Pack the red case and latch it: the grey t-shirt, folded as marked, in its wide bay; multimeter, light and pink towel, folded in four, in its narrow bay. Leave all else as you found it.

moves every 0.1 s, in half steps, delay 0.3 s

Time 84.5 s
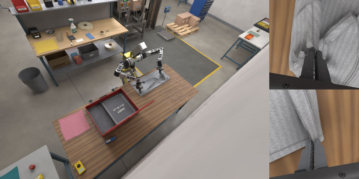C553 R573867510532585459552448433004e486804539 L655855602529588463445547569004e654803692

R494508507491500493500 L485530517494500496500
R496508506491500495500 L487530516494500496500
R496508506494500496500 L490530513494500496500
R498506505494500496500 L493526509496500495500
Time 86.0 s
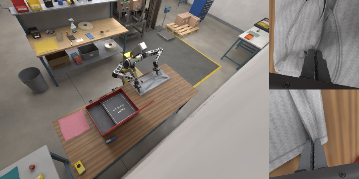C553 R571871513540577449547436440004e479810539 L649869609536582455449557565004e655813701

R498498501500500500504 L499498503503500501504
R494496507 L496496506503500503500
R490492513501500502500 L492492512506502504500
R484488519 L486490519509502507500
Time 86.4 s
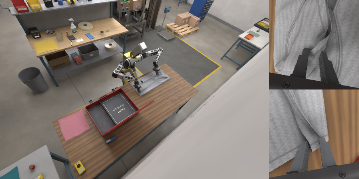C553 R571871513540577449547436440022e479810539 L649868609535582455449557564022e655813701

R481484523503500503504 L484486519510500509504
R481484523 L484482519512500508500e494482502
R484478524506500504505 L487476516513498510505
R483470522511502506500 L489470511513498512500
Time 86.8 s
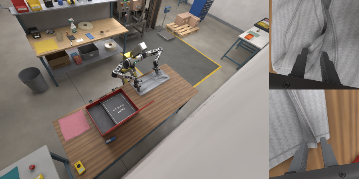C553 R569869516539577450548436439026e477810540 L647867612532585458448552567026e654813702

R484460524516504509506 L490462506514496514506
R484454526522508511500e504468509 L487452505515492516500
R486452525522510513504 L486448503512490514504
R487452522522510511500 L489450500509488511500
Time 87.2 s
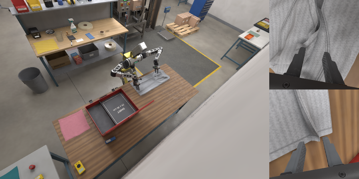C553 R565864521536581454549441436035e473808541 L644862615525591467443542571035e653809702

R490456523520512507500 L491454495506486509500
R491460521517514504500 L493456488500486506500
R493462520514518503503 L496460480497482503500
R495466519514520503500 L498462473495478504500
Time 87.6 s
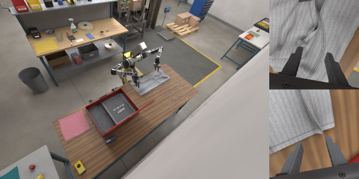C553 R561853526527590465549456424045e474802543 L642851616518596477434529570045e652802698

R496466517515524500500 L499462466496476506503e490466470
R496468517515528500500 L503462460496472506500
R496468517513530501500 L503464454494470507500
R497470519513532499500 L504466451492470507500
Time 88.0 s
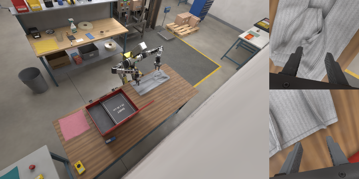C553 R560845531520594473539467414048e476798544 L640842612517596478424527560045e651797693

R499470518513532499503e509476511 L505468448494468507500
R500472515512532497500 L504470447494466507500
R500474515510534498500 L504472447494466507500
R500476515510534498500 L503472449494468507500
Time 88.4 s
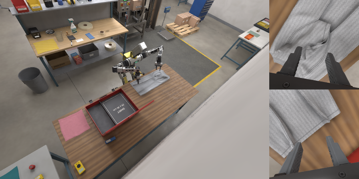C553 R559838535515597480518477404048e479794545 L641833602516596478412524540048e649790684

R501478513508532499500 L505476453494468507500
R502480510508532499500 L504478455494468507500
R502482510507530497500 L503482460493470505500e479482465
R502484510506530498500 L502484462493472505500
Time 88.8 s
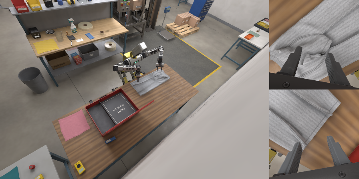C553 R559832539512598484492485401051e481790547 L642827590517596478403520515048e645785673

R502486510506528498500 L501482465493472505500
R504486509504528499500 L501484465494472507500
R504486509504528499500 L502486467493474505500
R503486507504528499500e504484511 L502486467493474505500
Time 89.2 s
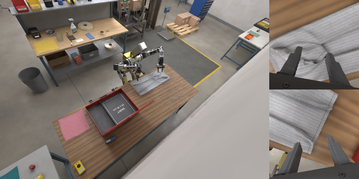C553 R559827541510599487469491405051e482787549 L643823581517596478402516491048e641781664

R503488507506528498500e503484512 L502488467493472505500
R503488507505528496500 L503490469493472505500
R503490507503528497500 L501490470493474505500
R505490507504528499500 L501490470493474505500
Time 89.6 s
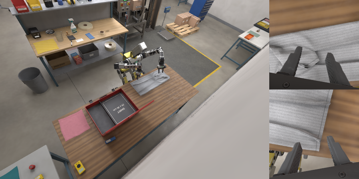C553 R560824543509599488449494414051e484784551 L643819574518596477405510470048e637780657

R505492507504528499500 L501492470491474506500
R505494507503528497500 L501496470491474506500
R504496505501520497500 L502498478495480504500
R503498501500510500500 L500498489498490501500
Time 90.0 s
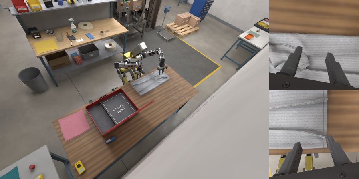C553 R560822544509599489431498427051e485781552 L643817567519595477413505451048e633780650

R502500499500502500500
hold
hold
R500496500 L500496500
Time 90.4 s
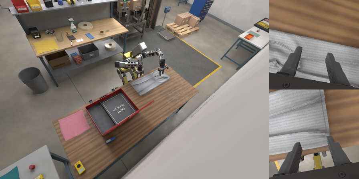C553 R561821545508599489421500439051e486780553 L643816562519595476421500438048e631780646

R500484500e499482503 L500484500e499480503
R500466500e499462503 L500466500e499462503
R498452501e499454503 L501454502e498454501
R500448500e501456502 L500450500e497456499
